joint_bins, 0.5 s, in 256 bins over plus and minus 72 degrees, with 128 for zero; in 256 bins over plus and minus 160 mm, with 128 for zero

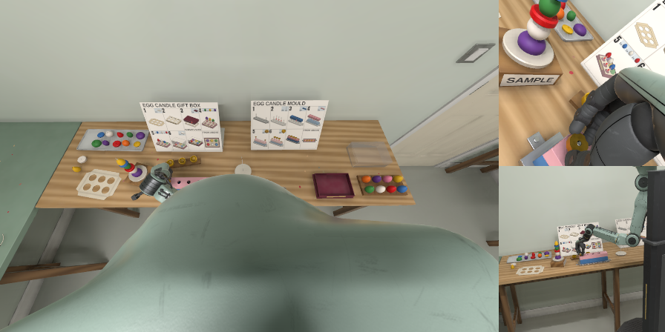R joints -44 5 102 -19 -74 31, 493 330 901, 0 1 -100, 98 22 0, 17, tips 19 37 148, 31 73 149, 7 72 150, -13 51 68. Torso joints 755. Base. Camera 90 -15 1714, 43 -10 -90, -23 -97 0

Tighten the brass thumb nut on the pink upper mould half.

115 144 108 99 92 199 4 128 128 128 128 128 128 128 128 128 128 128 128 128 128 128 128
